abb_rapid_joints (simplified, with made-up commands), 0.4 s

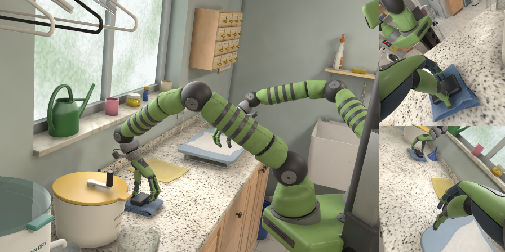R joints -9 58 29 75 -12 40 -54, 658 143 152, 1 3 -100, 9 99 3, 36, tips 15 15 147, 23 67 143, 6 67 144. L joints 51 37 10 83 -18 84 -170, 411 635 42, 2 1 -100, 74 68 2, 57, tips 16 -5 146, 23 -77 144, 6 -77 144. Torso joints 511. Camera -1034 1167 792, 86 -42 -28, -41 -91 11
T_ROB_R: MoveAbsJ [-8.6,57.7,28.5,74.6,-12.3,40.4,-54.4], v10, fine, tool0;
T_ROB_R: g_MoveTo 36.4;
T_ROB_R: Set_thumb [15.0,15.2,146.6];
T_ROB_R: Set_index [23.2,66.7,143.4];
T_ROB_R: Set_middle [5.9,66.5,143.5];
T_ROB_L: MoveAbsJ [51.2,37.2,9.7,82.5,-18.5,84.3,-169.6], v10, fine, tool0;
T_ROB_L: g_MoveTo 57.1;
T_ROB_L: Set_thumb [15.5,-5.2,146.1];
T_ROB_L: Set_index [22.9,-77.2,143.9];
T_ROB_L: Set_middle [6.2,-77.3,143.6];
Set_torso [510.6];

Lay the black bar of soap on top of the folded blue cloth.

T_ROB_R: MoveAbsJ [-8.6,57.8,28.5,74.5,-12.3,40.5,-54.4], v10, fine, tool0;
T_ROB_R: Set_thumb [15.2,15.2,146.7];
T_ROB_R: Set_index [23.2,66.6,143.5];
T_ROB_R: Set_middle [5.9,66.2,143.8];
T_ROB_L: MoveAbsJ [51.3,37.4,9.6,82.5,-18.6,84.0,-169.7], v10, fine, tool0;
T_ROB_L: g_MoveTo 42.1;
T_ROB_L: Set_thumb [15.3,-16.5,147.4];
T_ROB_L: Set_index [22.0,-67.2,142.0];
T_ROB_L: Set_middle [6.2,-72.8,142.6];
